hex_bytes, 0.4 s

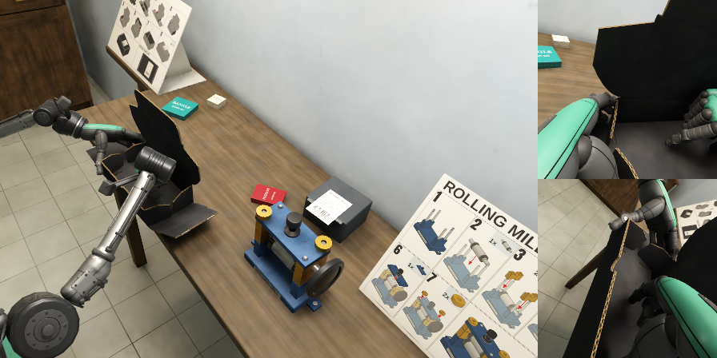R -226 723 674, 12 99 8, -51 0 86, 56, tips 15 -2 124, 15 95 125, 6 43 74, -10 40 66, -21 39 59. L -319 705 775, 55 60 -58, -72 -2 -70, 96, tips 14 27 114, 22 -122 114, 4 -122 116, -12 -117 116, -28 -110 99. Base. Camera 1559, 5 69 72, 100 -7 0

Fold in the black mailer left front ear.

8008008008008008009138008008008008008008008008008008008008008008008008008007FD7FB7FB0008008008008008008008008008008008008007D68E285D800800800
